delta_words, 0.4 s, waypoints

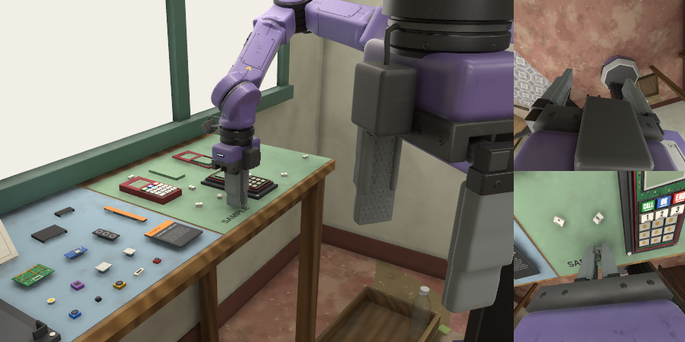R -38 414 878, 0 100 0, 60 0 80, 13. L 103 157 270, 0 100 0, -29 0 96, 94. Base. Camera 432, 0 37 93, 100 -1 0

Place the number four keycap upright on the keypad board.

R up 32 away 3 ccw 8 close 3 L right 0 B500500500
